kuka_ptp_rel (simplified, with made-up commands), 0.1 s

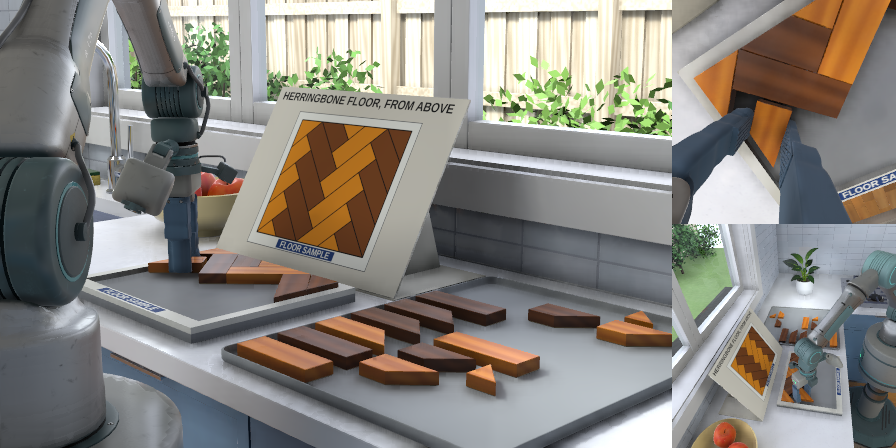R joints -57 41 89 0 51 -91, 366 511 31, 0 -1 -100, -53 -85 1, 38. Torso joints 196. Base. Camera -115 -853 379, 47 86 -20, 88 -48 -1

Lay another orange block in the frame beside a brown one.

PTP_REL {A1 0.02, A2 0.06, A3 -0.13, A4 0.01, A5 0.12, A6 -0.02}
GRIP(48.5)
